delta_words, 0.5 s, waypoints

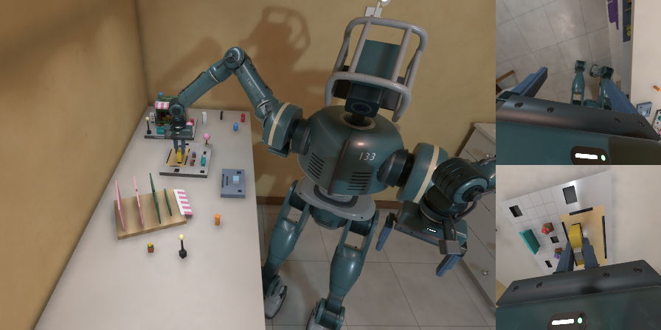R -238 777 1100, 1 100 0, -100 1 0, 17. L 379 513 395, 0 100 0, -88 0 47, 110. Base. Camera 1624, 5 60 80, 100 -7 0

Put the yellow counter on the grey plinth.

R left 2 down 4 tipaway 0 close 7 L right 0 tipaway 0 B500500500
